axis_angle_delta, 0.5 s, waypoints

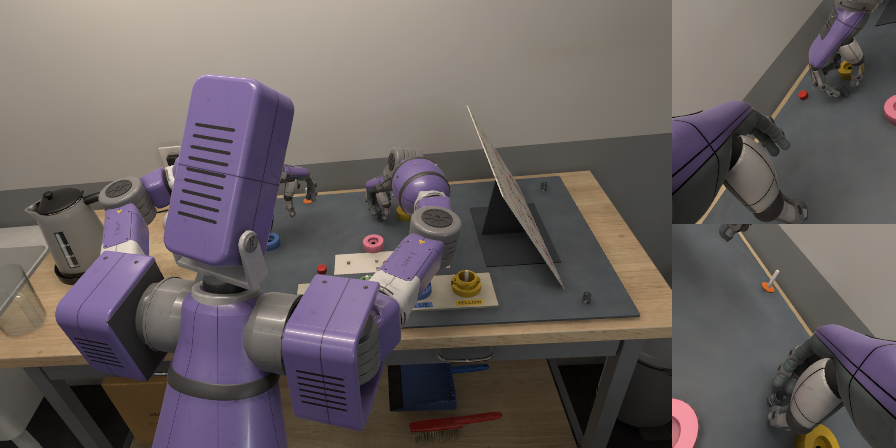R 696 -77 44, 0 0 -100, 64 77 0, 21, tips 15 28 124, 24 64 126, 7 64 125, -10 40 66. L 600 102 125, 1 0 -100, -96 29 -1, 62, tips 15 -8 124, 24 -85 126, 7 -86 125, -10 -40 66. Base. Camera -382 -394 855, 74 31 -59, 30 -95 -12

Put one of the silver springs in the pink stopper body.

right position: 0.1 0.0 -0.5; rotation: 0.28 0.04 -0.96 0.5; gripper: 0.0; thumb: 0.0 0.8 0.0; index: 0.0 -1.2 0.0; middle: 0.0 -1.0 0.0; ring: 0.0 0.0 0.0
left position: 0.0 0.0 0.0; gripper: 6.2; thumb: 0.0 0.0 0.0; index: 0.0 0.0 0.0; middle: 0.0 0.0 0.0; ring: 0.0 -0.1 -0.1
base: 0.0 0.0 0.0
